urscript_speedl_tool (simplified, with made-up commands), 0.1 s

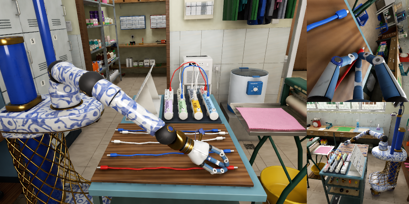R 240 517 633, 84 54 -5, 22 -42 -88, 4, tips 0 -9 147, 9 5 148, -9 7 148. Base. Camera 1345, -1 37 93, 100 4 0

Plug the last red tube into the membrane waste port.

speedl(in_tool([0.000, 0.000, 0.000, 0.00, 0.00, 0.00]), a=5)
rq_move(255)
set_thumb([0.000, -0.019, 0.000])
set_index([0.000, 0.000, 0.000])
set_middle([0.013, -0.011, 0.000])
set_base([0.000, 0.000, 0.00])
